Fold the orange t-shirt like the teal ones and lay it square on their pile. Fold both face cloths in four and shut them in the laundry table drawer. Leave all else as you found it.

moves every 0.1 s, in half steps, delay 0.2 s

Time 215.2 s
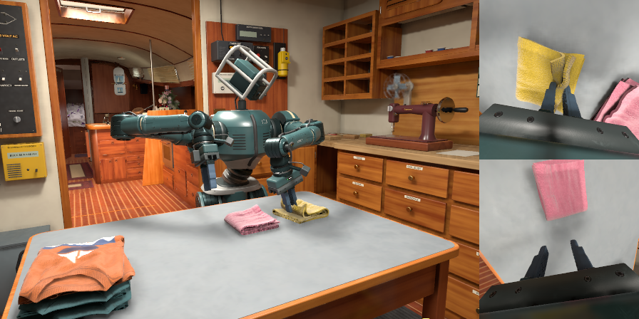C508 R477561502515594469541466416044e399514544 L541580514525596512420528446019e571524569

L489498494491500514508
L492500493492500510500
L491500495495500509500
L495500496
hold
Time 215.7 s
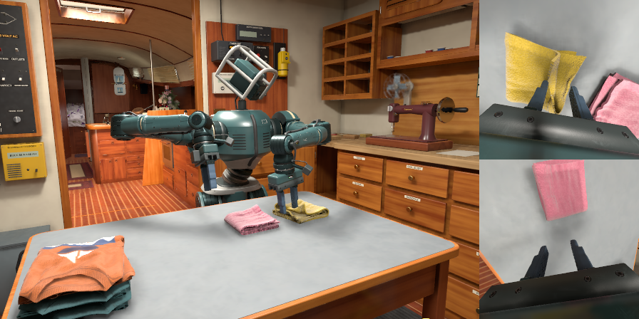C508 R477561502515594469541466415044e399514544 L539580512513599504418513445041e577525571

hold
hold
L499500496497500503500
L499500489494500506500
L499500485493500508500
L497498484496500507500
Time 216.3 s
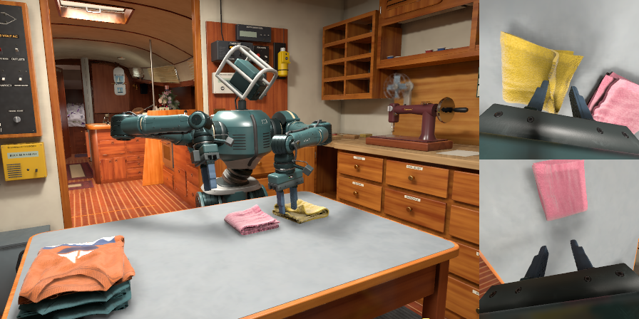C508 R477561502515594469541466415044e399514544 L538580511510599503417510445041e578525571

L495500484496500507500
L493500483496500505500
L494500481496500505500
L490500480496500505500
L490502480496498505500
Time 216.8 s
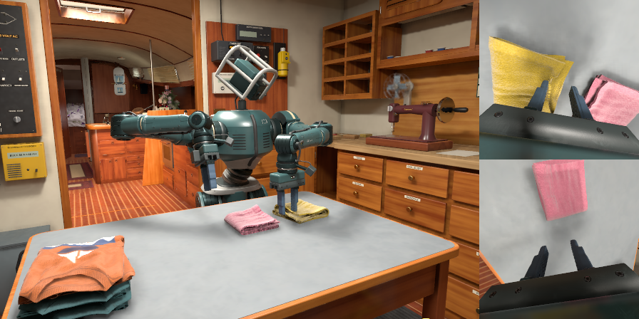C508 R477561502515594469541466415044e399514544 L537580507503600498417502444041e578526571

L489500482496500505500
L491500484496500505500
L494498487497500503500
L496494494
L497488497499500502500
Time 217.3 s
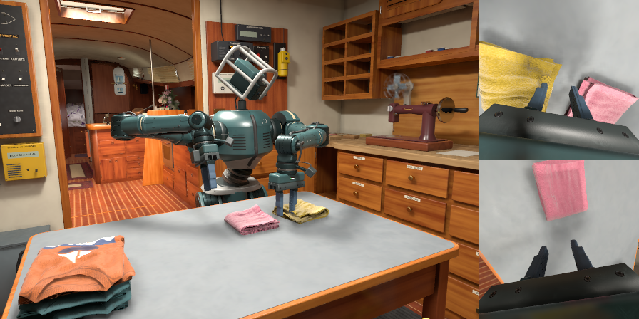C508 R477561502515594469541466415044e399514544 L534580502499600495417496444042e575527570

L498480499
L498472499
L498464499
L498464499
L501476498
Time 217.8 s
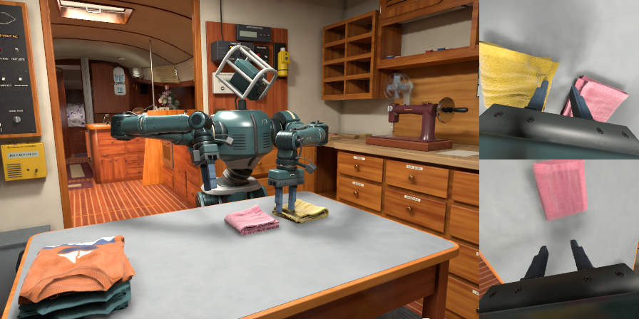C508 R477561502515594469541466415044e399514544 L534576501497600494417495444041e574525570

hold
hold
hold
B497499500
B487498500
L499500502 B472496501
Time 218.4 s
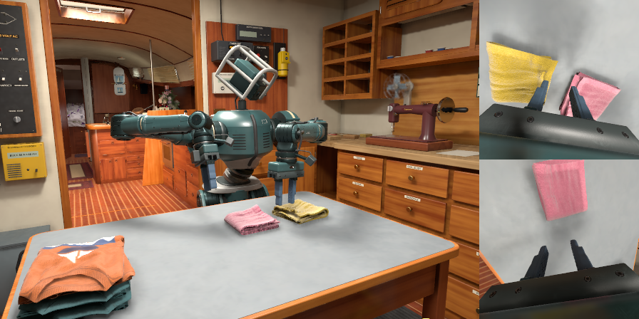C508 R477561502515594469541466415044e399514544 L533571501497600495417495444041e573523570

B457495501
B446493502
B440492502
B439492502
B442492502
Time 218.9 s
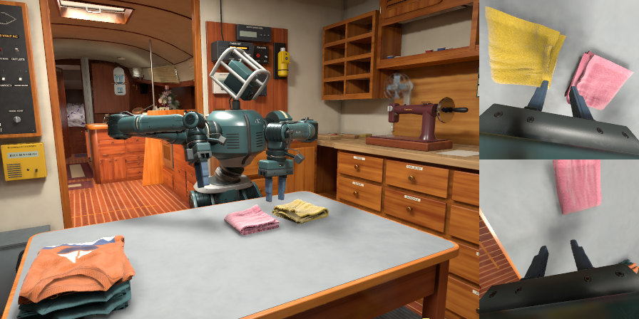C508 R469561516515594469541466416044e390514557 L525571515497600495417495444041e565523583

B448493502
B458495501
B472497500
L501502498500500500500 B487498500
hold
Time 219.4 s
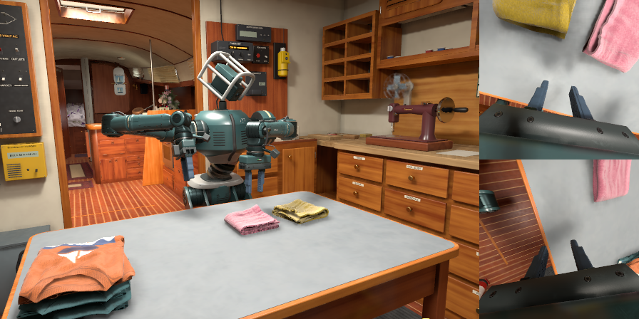C508 R454560540515594469542466416044e375514581 L510571540498600494418495443041e550523608

hold
hold
hold
L500500500
hold
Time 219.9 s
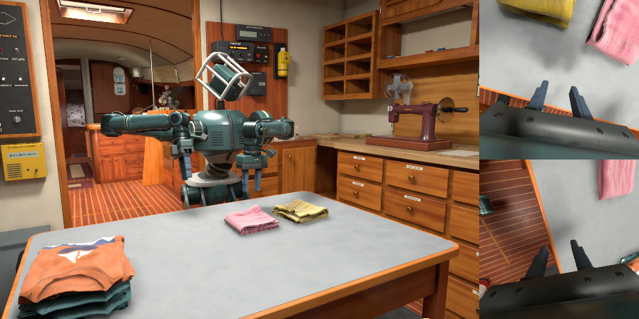C508 R452561542515594469542466416044e373514583 L509571542498600494418495443041e548523611

hold
R504508514499500497500 L534490501496500501500
R509516530 L565480501494500500503
R514518539499500496500 L585476500492500499500
R517518537498498495497 L577480497494500500500
R517522536498498495500 L570486492491500501500
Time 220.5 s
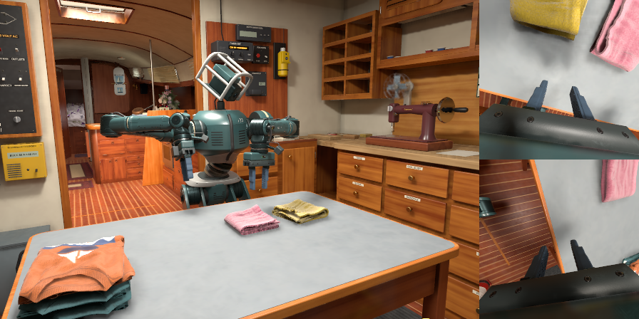C508 R454563547516594469542465416044e373515584 L517569542498600491418493444044e554522613

R522522535498498495500 L567490489491500501500
R526522536499500496500 L561496487494500500500
R528522535500500494500 L556500485494500498503
R533524534498498493500 L552502484494500498500e514496507
R538524538e522494478 L553502482494498500500e517496506
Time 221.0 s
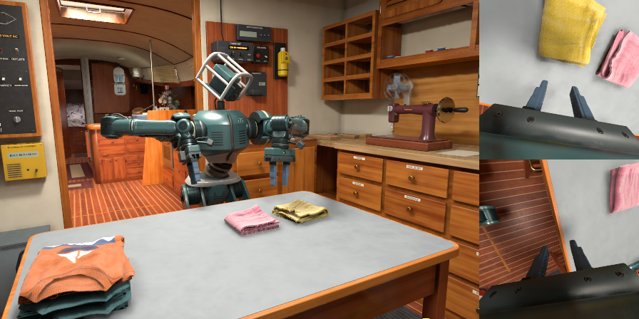C508 R459568556521592467541461417041e373516583 L534566540497599485418489444045e566522617

R543524540499498496500e536486470 L551502480492498499500
R549526542499498496500e547488463 L550504479
R555528544498498493500e556490460 L548506478494500498500
R557526545498498493497 L543508474492500499500
R559526544498498495500 L543510473492500499500
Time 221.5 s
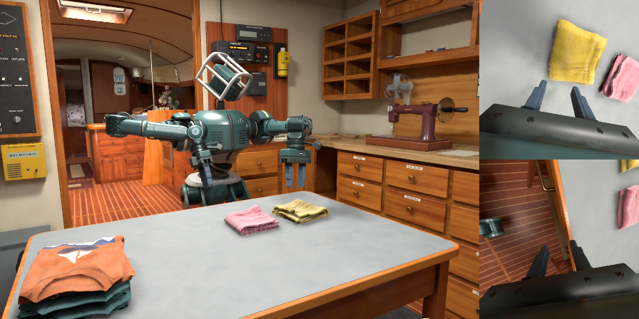C508 R470575566525591466540458418041e381514577 L548566535498598479418486444047e569522619

R560528542498498495500 L539514471494498498503
R557528538500498494500 L534516467494498498500
R553528535500498494500 L528516467494500498500
R551528530498498493500e574514477 L518510479494500498500
R547528524498498493500
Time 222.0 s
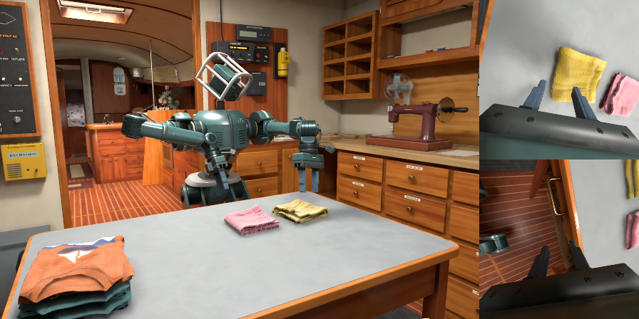C508 R485582576530589465539455420038e401514566 L558570527498596474418483445050e565524617

R542528519496496492500
R540528514495496490500
R537528509495496490500
R537528504495494490500
R536528500496494488500
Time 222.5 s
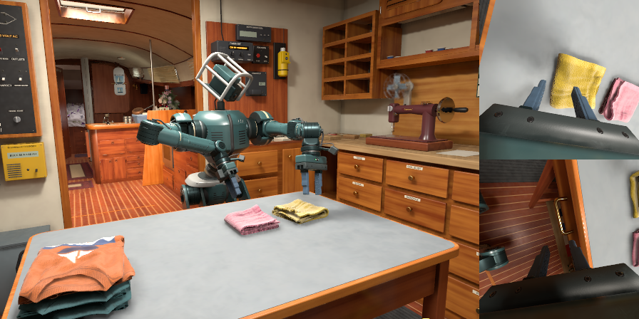C508 R496590582537585463538450422038e417520561 L559571525499596472418483445050e563525616

R535530497496496488497
R532530492495496490500
R529528491495496490500e515524501
R519516494496496492500
R507506498
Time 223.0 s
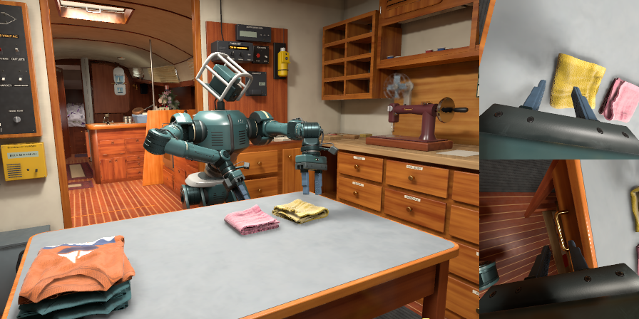C508 R506597580546580461536443426035e423529560 L559571525499596472418483445050e563525616

L500502500
hold
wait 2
R506510494
R515524488499502502497
R519530488
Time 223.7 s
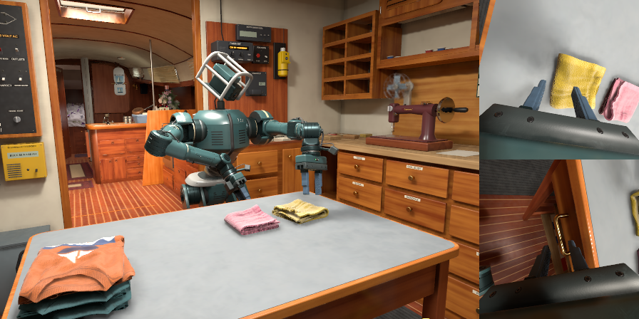C508 R507599580548578460536441427035e424530560 L559571525499596472418483445050e563524616

R519528488501502503497
R517528487501502503500
R519530488
R519530488499500502500
R517528487501502503500
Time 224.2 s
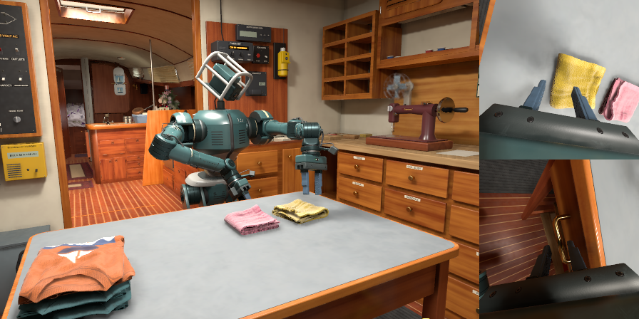C508 R512606577546579460536442427032e428534560 L559571525499596472418483445050e563524616

R511516493
R503506497499500502500
hold
R500500500500500500486
hold
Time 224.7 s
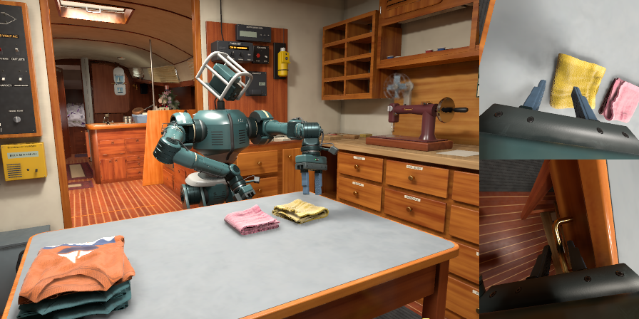C508 R515611574545580460536443426032e432537561 L559571525499596472418483445050e563524616

hold
hold
R500500500500500500482
hold
hold
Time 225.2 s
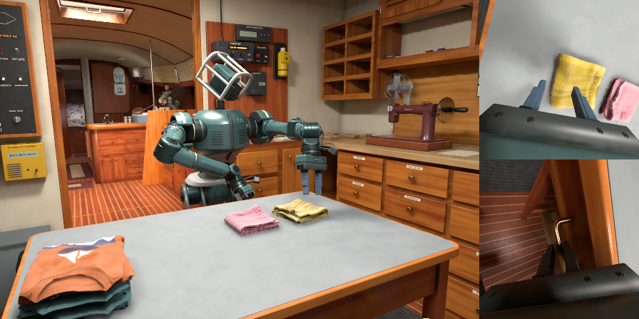C508 R515611574545580460536443426018e432537561 L559571525499596472418483445050e563524616

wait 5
R496502505
R495500509
R494500513e503496499
R490500516
R489500520
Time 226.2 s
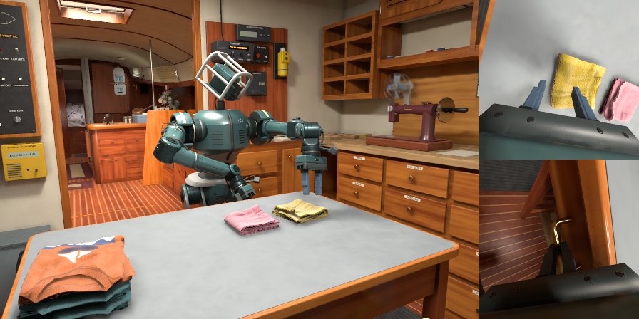C508 R515611574545580459537442427012e432537561 L559571525499596472418483445050e563524616

R488500523
R488500523
R488500521
R488500521
R488500521
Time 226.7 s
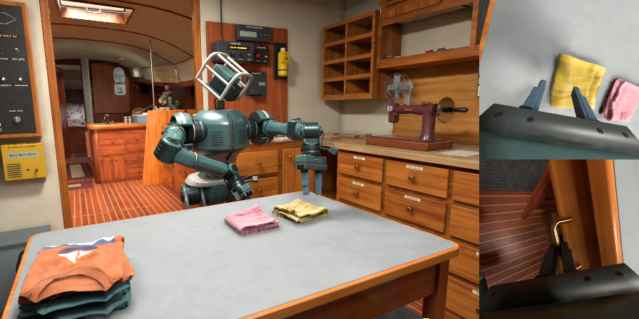C508 R513611578545580459537442427012e432537561 L559571525499596472418483445050e563525616

R490500516
hold
hold
hold
R493500514
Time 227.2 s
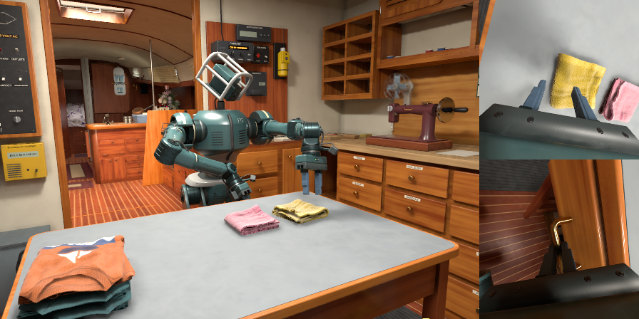C508 R511611581545580459537442427012e433539561 L559571525499596472418483445050e563525616

R487500525506502502500
R481500536509502503500
R481500538513502505500
R479500542515502505500e500500500
R479500543517502506500e501494498
R478502545519502507500
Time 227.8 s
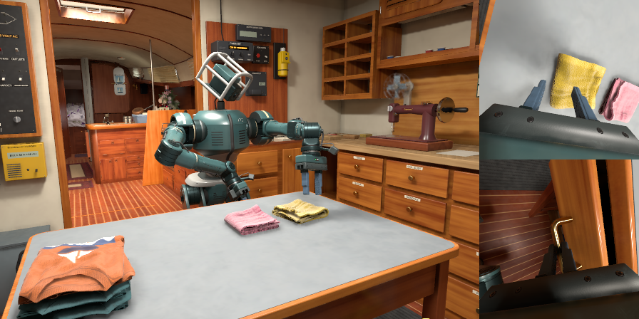C508 R508611587542582463538446425012e433540561 L559571525499596472418483445050e563525616

R478502545519502507500
R478502545521502507500
R478502545521502507500
R478504545521502507500
R479504543521502507500
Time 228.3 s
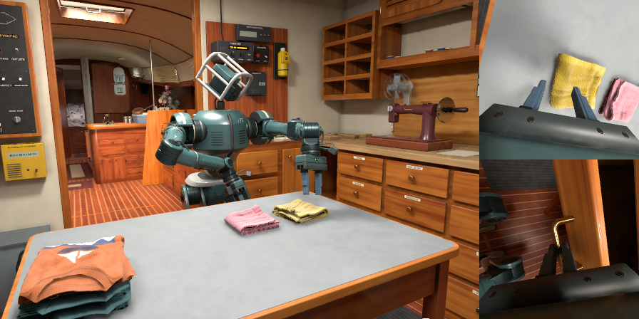C508 R503611598536590474541460418012e434539561 L559571525499596472418483445050e563525616

R480504540519502507500
R481504538517502506500
R484504535515502505500e498504499
R486502529511502504500e500504500
R492502518508502501500e497504501
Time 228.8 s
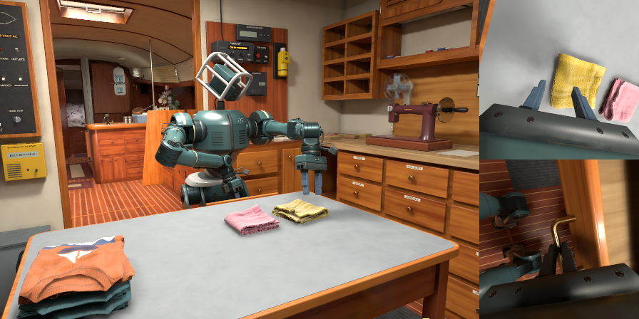C508 R498611609530595488544475414012e433541561 L559571525499596472418483445050e563525616

hold
hold
hold
R497502508506502502500
R492502516508502503500
R491502520509502503500
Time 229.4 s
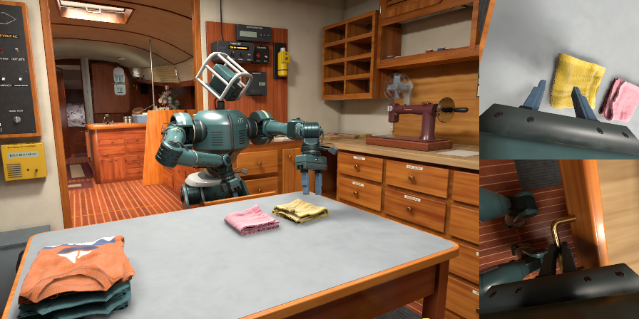C508 R496611613528596493544480413012e434541561 L559571525499596472418483445050e563525616

R490502522509502503500
R491502520509502503500
R491502520509502503500
R492502518
R493502514506502500500
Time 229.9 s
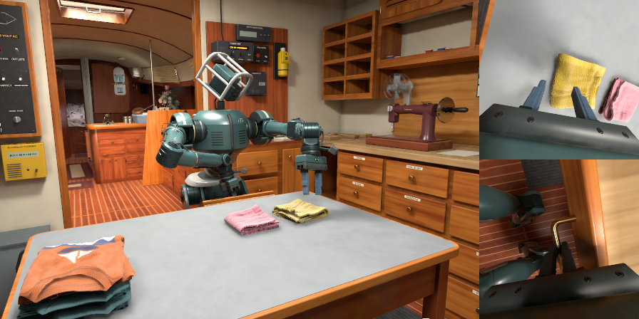C508 R494611617525597498545487412012e434542562 L559571525499596472418483445050e563525616

R497502509
R499502504
hold
hold
R500502500502502501510
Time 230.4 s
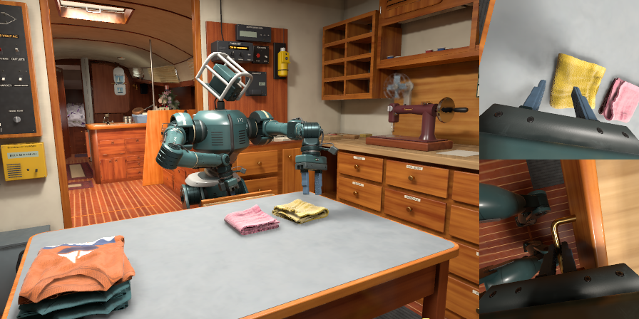C508 R492611620524597502545490411012e434543562 L559571525499596472418483445050e563525616

R500502500502502501503
R503502499502502501517
R503500499501502498500
hold
hold
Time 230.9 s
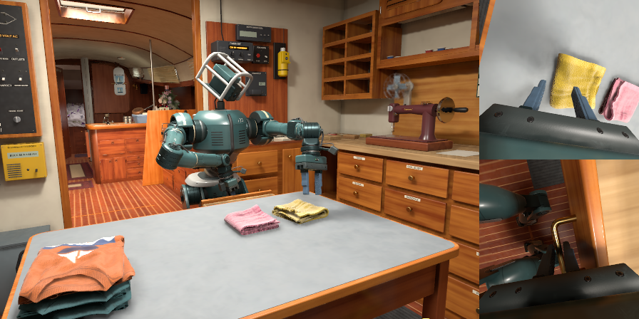C508 R492611620523597502544492411022e434543562 L559571525499596472418483445050e563525616

R501500498499500502500
R498494499502500507500
R498484499502500511500
R500468500504500514500
R502456501504500514500
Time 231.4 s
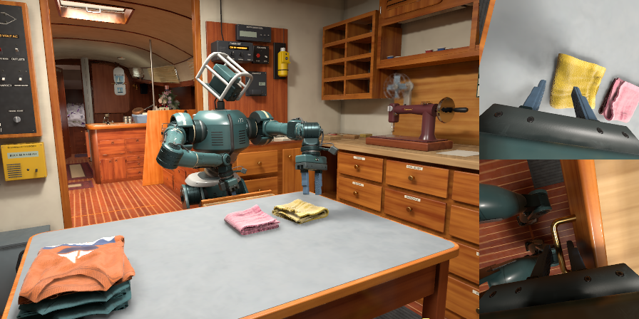C508 R492610620521598503544493410030e434543562 L559571525499596472418483445050e563525616

R502448501504500514500e519454494
R500444500504500514500
R501444498504500514500
R501448496504502514503
R502450488505504510500
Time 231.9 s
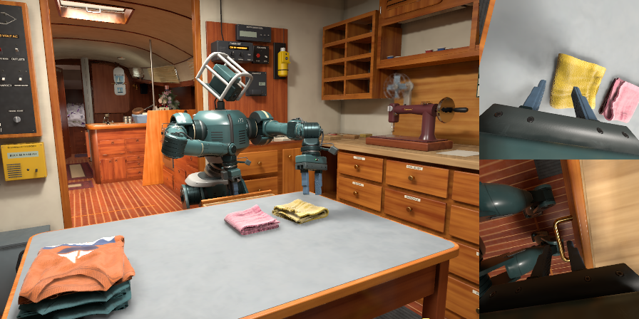C508 R492598621509599506544502410030e439533561 L559571525499596472418483445050e563525616

R504454476506506506503
R508454458508508503500
R511456444508510503500
R511460438507510504500
R509464437505510504504
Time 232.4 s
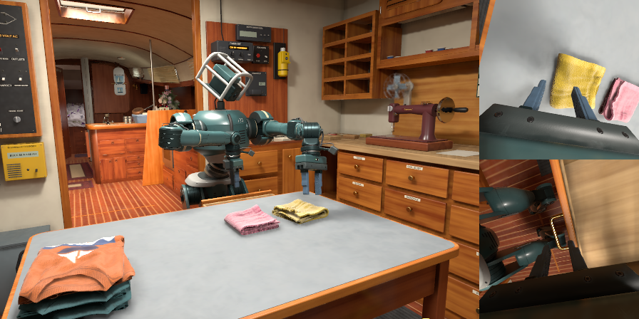C508 R493585614503599512539510409034e436525560 L559571525499596472418483445050e563525616

R507468437502516501500
R504472438499520497500
R502474439496522499500
R501474435494524498500
R497474434495524496500
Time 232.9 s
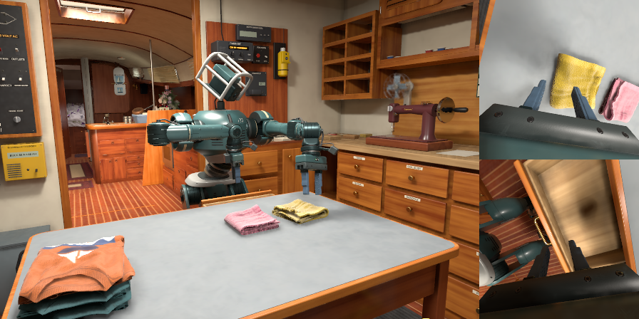C508 R495576598504599514527513404038e426522560 L559571525499596472418483445050e563525616

R494476432495524496504e462482506
R492478430494524498500
R495478428494524498500
R493480428497524497500
R492484430497524497503
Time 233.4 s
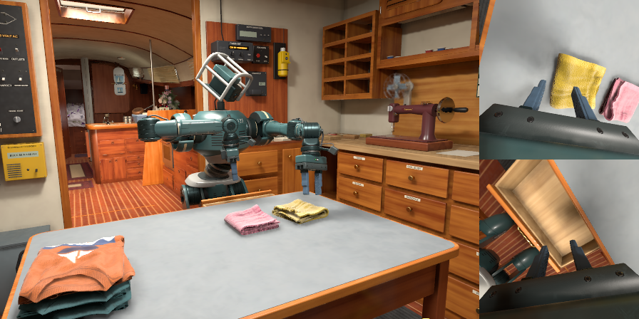C508 R494569581509599508505508400042e417518561 L559571525499596472418483445050e563525616

R491486427494524498500
R493488428494524498500
R496492427495524496500
R498496427497524497500
R499500428498526495500
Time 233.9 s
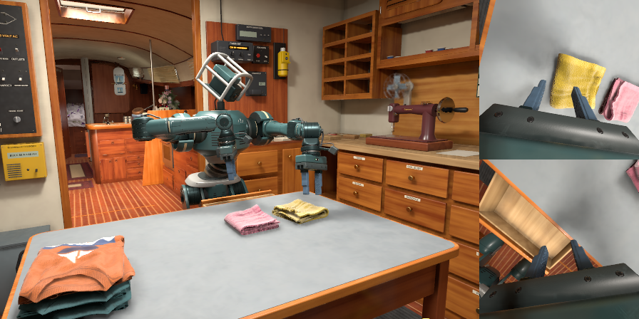C508 R492565562513599503484505401045e411517562 L559571525499596472418483445050e563525616

R501502429500528494503 L500502500
R502502427501530492500 L498504499499498502500
R504502427501530492500e503502499 L497510497499496504497
R504502427501530492500e507498498 L495516496499496504500
R502504427501532492500 L493522496499496504500
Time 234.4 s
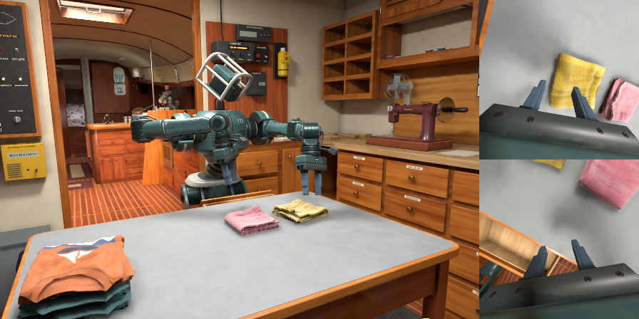C508 R492565543519598499460506408048e410518562 L559571525498596471419482444050e563525616

R503506425501532492500 L494528494499496504500
R504506425499530491500 L494528494499496504500
R506508426499530491500 L493526496499496504500
R505510424501530492500 L497522497
R505512424501530492500 L499518497499498502500
